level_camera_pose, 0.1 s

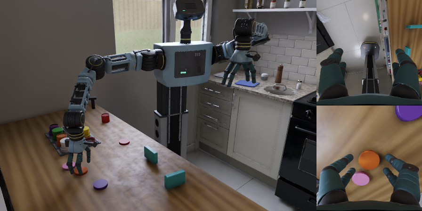R -340 614 896, 0 100 0, -12 0 -99, 69, tips 19 -42 131, 19 42 131, -19 42 131, -19 -43 131. L 344 269 1007, 0 100 0, -91 0 -40, 112, tips 19 66 131, 19 -66 131, -19 -66 131, -19 66 131. Base. Camera 648, 0 35 94, 100 0 0
R415654474500600500488500401069t500500500i500500500m500500500r500500500 L586567502500600500409500460112t500500500i500500500m500500500r500500500 B500500500

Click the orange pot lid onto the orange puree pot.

R415655474500600500488500401062t500506500i500495500m500495500r500505500
